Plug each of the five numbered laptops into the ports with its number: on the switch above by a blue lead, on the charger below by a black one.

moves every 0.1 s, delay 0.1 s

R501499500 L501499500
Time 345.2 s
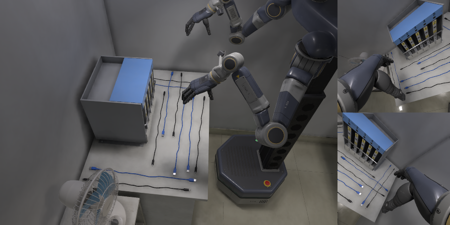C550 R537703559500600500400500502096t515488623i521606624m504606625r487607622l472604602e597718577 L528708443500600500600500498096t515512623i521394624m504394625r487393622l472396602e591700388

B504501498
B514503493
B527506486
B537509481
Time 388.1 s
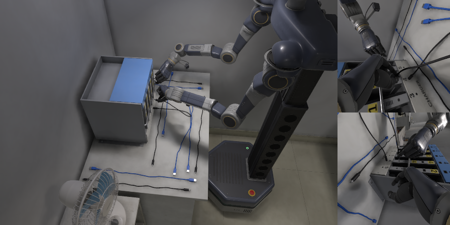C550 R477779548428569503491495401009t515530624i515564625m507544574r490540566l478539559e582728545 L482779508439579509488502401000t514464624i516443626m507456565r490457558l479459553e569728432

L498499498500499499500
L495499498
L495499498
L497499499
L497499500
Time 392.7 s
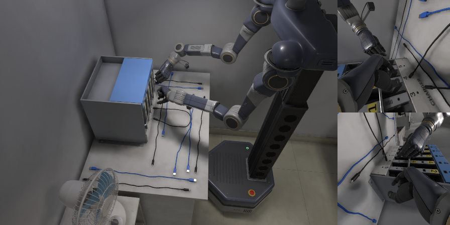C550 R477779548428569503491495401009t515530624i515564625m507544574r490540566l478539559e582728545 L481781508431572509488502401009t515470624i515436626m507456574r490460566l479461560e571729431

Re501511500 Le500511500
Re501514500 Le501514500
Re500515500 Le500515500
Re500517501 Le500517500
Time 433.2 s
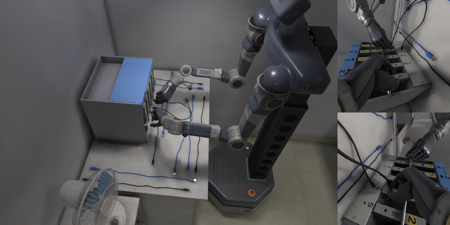C550 R477780507422562509487499401009t516530625i516564626m507544567r490542559l478541554e594759528 L473774462429569515485505401009t515470624i515436626m507456574r490460566l479461560e576758424

Rt499500500m499501504
R504500500500499500500m499500502r500500502l500500502
R507501499m500500502r500500502
R508502499m500500502r500500502
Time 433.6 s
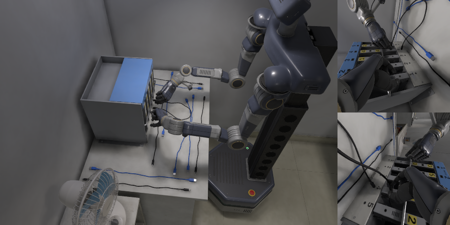C550 R478780507422562509488499401009t515530624i515564625m506544571r490541563l478539556e594759528 L473774462429569515485505401009t515470624i515436626m507456574r490460566l479461560e576758424

R508502499499499500500m500500502r500500502l501500502
Rm500500502
hold
Rr500499501
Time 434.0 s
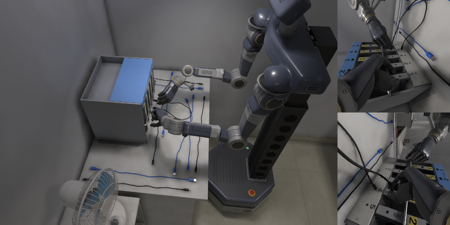C550 R481781507422562507489498401009t515530624i515564625m506544573r490541565l479539559e597760528 L473774462429569515485505401009t515470624i515436626m507456574r490460566l479461560e576758424

hold
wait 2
R501498501
hold
hold
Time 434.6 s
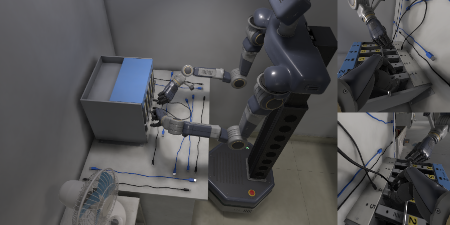C550 R481781507422562508489498401009t515530624i515564625m506544574r490540566l479539559e596760528 L473774462429569515485505401009t515470624i515436626m507456574r490460566l479461560e576758424

hold
Rt500505500i500496500
hold
Rt500505500i500496500
Rt500505500i501495500
Rt500505500
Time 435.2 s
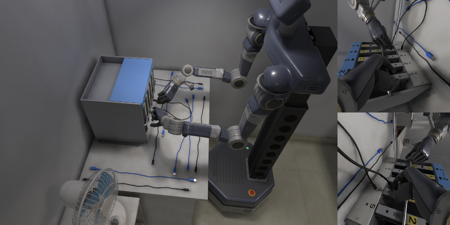C550 R480781507422562508489498401003t515534625i516561625m506544574r490540566l479539559e596760528 L473774462429569515485505401009t515470624i515436626m507456574r490460566l479461560e576758424

Rt500505500i501495500
Rt500501500i500498500
Rt500506498i500494498m500500499r500500499
Rt501512495i502488495m500500497r500500497l500500497
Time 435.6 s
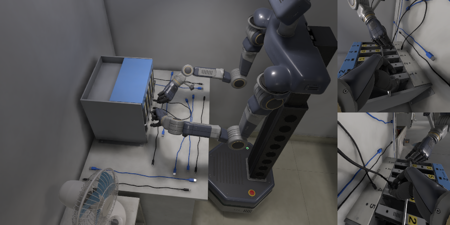C550 R481781507422562508489498401000t516537625i516557626m506544574r490540566l479539559e596760528 L473774462429569515485505401009t515470624i515436626m507456574r490460566l479461560e576758424

Rt501517493i503484493
R500499500t501515495i502486495m500500497r500500497
R498499501t500509498i501492498m500500497r500500497l501501498
R497498502m500500497r500500497l501501498
